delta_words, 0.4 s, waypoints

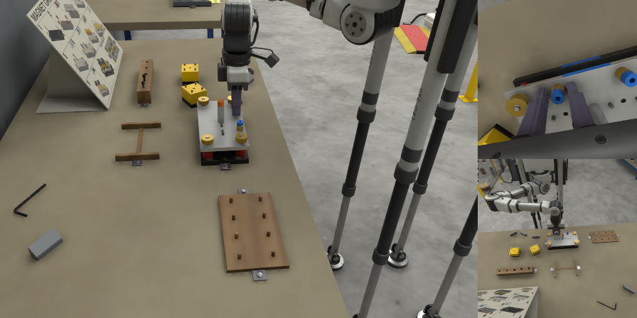R 2 542 980, 0 100 0, 7 0 -100, 26. Base. Camera 608, 1 58 81, 100 -2 0

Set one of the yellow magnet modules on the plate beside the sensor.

R left 1 up 18 ccw 1 open 38 B500500500
